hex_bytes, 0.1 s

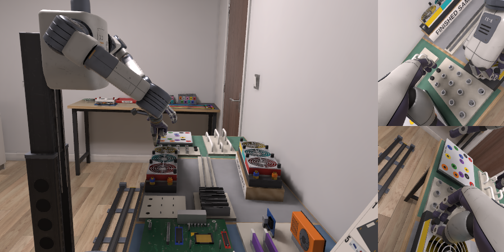R -154 409 1384, 1 100 0, 14 0 99, 12, tips 16 33 125, 25 59 126, 6 60 125, -10 43 56, -22 42 51. L -142 326 1504, 0 100 0, -95 0 30, 96, tips 15 28 114, 21 -121 115, 4 -122 116, -13 -122 112, -28 -117 92. Base. Camera 1299, 1 22 97, 100 -3 0

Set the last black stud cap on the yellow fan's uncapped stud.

7F28487DF800800800B4A8008157FF7E57D37F28007E27FF80D7F380D8008007F3800800800800800800000800800800800800800800800800800800800800800800800800800
